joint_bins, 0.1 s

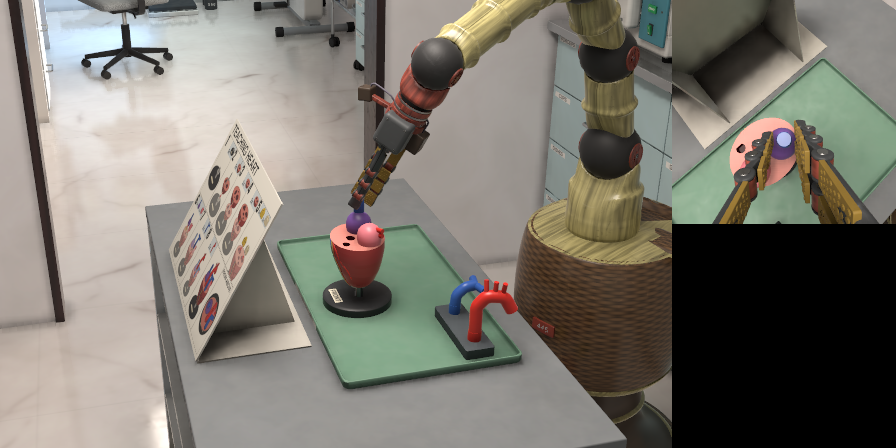R joints -8 14 14 80 -28 65 -98, 691 -29 200, 22 -41 -89, -89 -45 -1, 26. Torso joints 25. Base. Camera 1688 1173 870, -56 -71 -42, -79 62 -1

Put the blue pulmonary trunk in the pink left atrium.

126 127 127 128 128 130 129 49 128 128 128 128
